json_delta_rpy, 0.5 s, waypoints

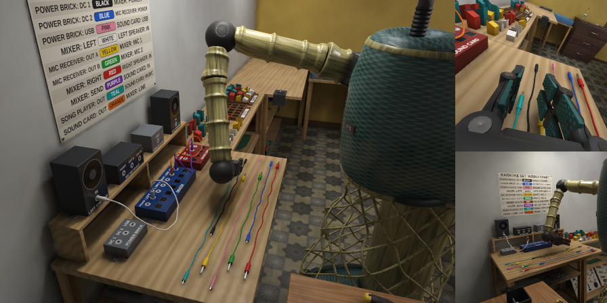R 514 -284 70, -36 -86 -37, -92 38 1, 34. Base. Camera 741 909 762, -14 -87 -46, -99 15 2

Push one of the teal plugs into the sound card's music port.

{"arm": {"position": {"x": 5.6, "y": -2.9, "z": -28.0}, "rotation": {"roll": 0.2, "pitch": -0.3, "yaw": 0.0}, "grip": 0.15}, "base": {"forward": 0.1, "left": 0.0, "turn_left": 0.0}}
